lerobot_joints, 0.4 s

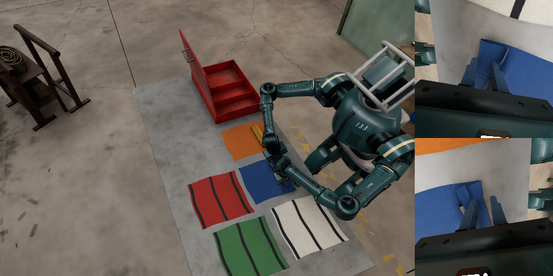R joints 79 30 -91 98 98 -92 -21, 375 -93 35, -35 0 -94, -94 0 35, 25. L joints 78 20 -89 90 97 -94 -21, 389 43 35, -35 0 -94, 94 -1 -35, 26. Torso joints 340. Base. Camera 987 610 1319, -19 -59 -78, -94 34 -3
{"right_j1.pos": 78.7, "right_j2.pos": 29.6, "right_j3.pos": -91.0, "right_j4.pos": 98.5, "right_j5.pos": 98.1, "right_j6.pos": -92.4, "right_j7.pos": -20.7, "right_grip.pos": 23, "left_j1.pos": 77.6, "left_j2.pos": 20.2, "left_j3.pos": -89.0, "left_j4.pos": 90.0, "left_j5.pos": 97.5, "left_j6.pos": -93.7, "left_j7.pos": -20.7, "left_grip.pos": 23, "t1.pos": 339.9, "forward.pos": 0.0, "left.pos": 0.0, "turn_left.pos": 0.0}

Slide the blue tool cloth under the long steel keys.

{"right_j1.pos": 78.8, "right_j2.pos": 28.2, "right_j3.pos": -90.8, "right_j4.pos": 94.1, "right_j5.pos": 98.0, "right_j6.pos": -93.1, "right_j7.pos": -23.6, "right_grip.pos": 23, "left_j1.pos": 77.7, "left_j2.pos": 19.5, "left_j3.pos": -88.9, "left_j4.pos": 87.6, "left_j5.pos": 97.5, "left_j6.pos": -94.2, "left_j7.pos": -22.4, "left_grip.pos": 23, "t1.pos": 339.8, "forward.pos": 0.2, "left.pos": 0.2, "turn_left.pos": 0.0}
